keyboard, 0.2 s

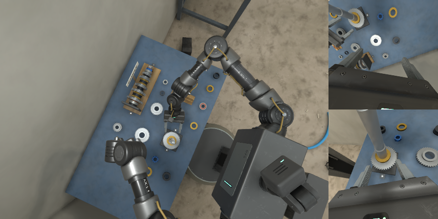R 48 1124 6, -6 64 -77, -100 0 7, 69. L -164 893 -76, 1 100 -4, -87 -1 -50, 109. Camera 1231, 0 99 11, 100 0 0

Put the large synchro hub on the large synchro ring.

R> d2 r21 w33 L> a12 f33 s13 k1 e18 x33
